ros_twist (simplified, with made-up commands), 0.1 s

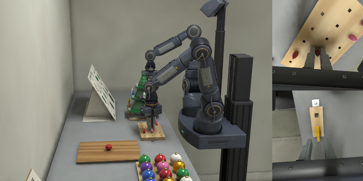R 323 -308 962, 0 0 -100, 100 0 0, 26. L 384 208 884, 0 0 -100, -86 -50 0, 12. Base. Camera 605 1850 1524, -8 -96 -26, -100 9 0

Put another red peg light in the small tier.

right_twist: {linear: {x: 0.000, y: 0.000, z: 0.000}, angular: {x: 0.00, y: 0.00, z: 0.00}}
right_gripper: {position: 0.026}
left_twist: {linear: {x: -0.004, y: 0.001, z: 0.066}, angular: {x: 0.00, y: 0.00, z: 0.00}}
left_gripper: {position: 0.007}
cmd_vel: {linear: {x: 0.000, y: 0.000}, angular: {z: 0.00}}
